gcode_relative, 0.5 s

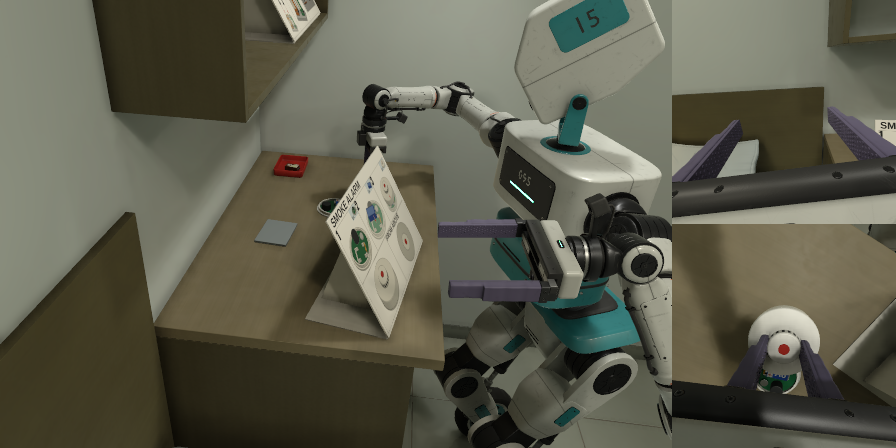R 347 -464 91, 0 0 -100, 4 100 0, 46. L 472 340 370, 96 -27 -7, -27 -96 7, 128. Base. Camera 802 949 814, -21 -84 -51, -97 22 4

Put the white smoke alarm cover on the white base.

T1 G91 G1 X92.6 Y-7.4 Z-9.1 A0.2 B0.3 C-2.9 S36.1
